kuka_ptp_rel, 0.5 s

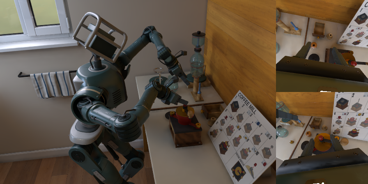R joints 106 44 -94 128 -120 52 59, 456 -21 252, 60 54 -59, 66 -75 -1, 54. L joints 127 44 -108 121 -99 81 87, 474 177 266, 58 11 -81, 20 -98 0, 72. Torso joints 339. Base. Camera 479 -1116 933, -19 85 -50, 98 18 -6

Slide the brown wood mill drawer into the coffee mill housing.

R: PTP_REL {A1 7.38, A2 4.30, A3 -1.04, A4 -15.57, A5 29.04, A6 7.31, A7 -28.43}
R: GRIP(60.2)
L: PTP_REL {A1 -11.91, A2 -2.77, A3 -7.08, A4 -14.49, A5 -5.53, A6 -10.57, A7 -5.11}
L: GRIP(109.9)
